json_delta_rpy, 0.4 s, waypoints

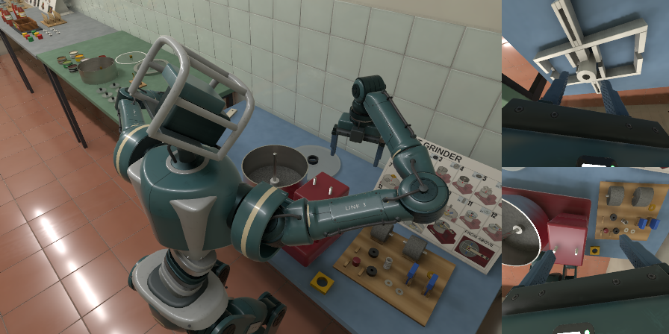R 399 -269 347, -1 0 -100, 18 -98 0, 110. L 425 543 65, -30 25 -92, -64 -77 0, 56. Base. Camera -360 -504 952, 59 48 -65, 60 -80 -4

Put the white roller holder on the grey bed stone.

{"right": {"position": {"x": -0.1, "y": -0.1, "z": 0.0}}, "left": {"position": {"x": 0.5, "y": -1.2, "z": -26.2}, "rotation": {"roll": 0.0, "pitch": -0.1, "yaw": 0.0}}, "base": {"forward": 0.0, "left": -0.1, "turn_left": 0.0}}
